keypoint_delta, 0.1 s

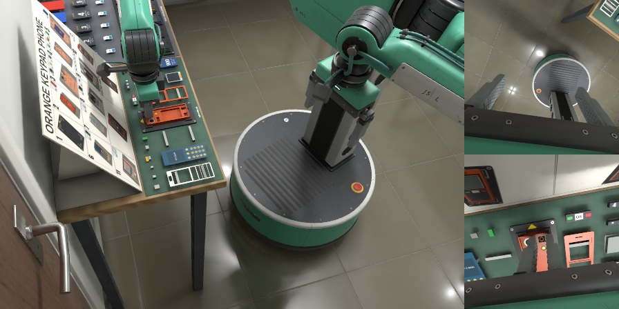R -158 862 761, -1 100 1, -30 -1 95, 14. L 238 642 560, 0 100 0, -61 0 79, 110. Base. Camera 893, 6 81 59, 100 -7 0

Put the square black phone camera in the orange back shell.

R500500499 L500500500 B500500500
